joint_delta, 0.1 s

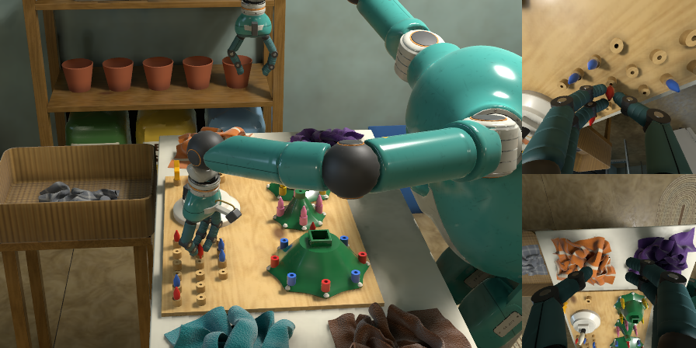R joints 119 105 -78 100 107 -98 -157, 462 -443 964, 0 0 -100, -100 -1 0, 47, tips 0 -32 145, 12 32 147, -12 31 147. L joints 118 60 -90 82 -75 68 97, 620 153 821, 9 -18 -98, 62 78 -9, 7, tips 0 14 146, 12 -11 147, -12 -7 146. Torso joints 359. Base. Camera 631 1543 1714, -9 -88 -47, -100 9 1

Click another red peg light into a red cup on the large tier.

R500500500500500500500501t500500500i500500500m500500500 L524553508574516514596493t500492498i500506498m500504498 B500500500
